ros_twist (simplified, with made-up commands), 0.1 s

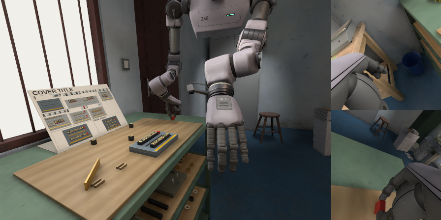R 91 -249 55, 0 0 -100, -71 71 0, 6, tips 14 30 124, 22 59 125, 5 43 69, -11 40 62, -27 37 56. L 622 -38 105, 0 0 -100, -100 0 0, 96, tips 15 12 123, 26 -105 124, 5 -106 125, -16 -106 122, -40 -102 103. Base. Camera 990 -59 292, -95 -25 -21, -24 97 -5

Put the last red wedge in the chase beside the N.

right_twist: {linear: {x: 0.091, y: 0.011, z: 0.107}, angular: {x: 0.00, y: -0.01, z: -0.43}}
right_gripper: {position: 0.000}
right_thumb: {thumb_x: 0.000, thumb_y: 0.000, thumb_z: 0.000}
right_index: {index_x: 0.000, index_y: 0.000, index_z: 0.000}
right_middle: {middle_x: 0.000, middle_y: 0.001, middle_z: -0.018}
right_ring: {ring_x: 0.000, ring_y: 0.005, ring_z: -0.013}
right_little: {little_x: 0.000, little_y: 0.000, little_z: 0.000}
left_twist: {linear: {x: 0.000, y: 0.000, z: 0.000}, angular: {x: 0.00, y: 0.00, z: 0.00}}
left_gripper: {position: 0.096}
left_thumb: {thumb_x: 0.000, thumb_y: 0.000, thumb_z: 0.000}
left_index: {index_x: 0.000, index_y: 0.000, index_z: 0.000}
left_middle: {middle_x: 0.000, middle_y: 0.000, middle_z: 0.000}
left_ring: {ring_x: 0.000, ring_y: 0.000, ring_z: 0.000}
left_little: {little_x: 0.000, little_y: 0.000, little_z: 0.000}
cmd_vel: {linear: {x: 0.000, y: 0.000}, angular: {z: 0.00}}
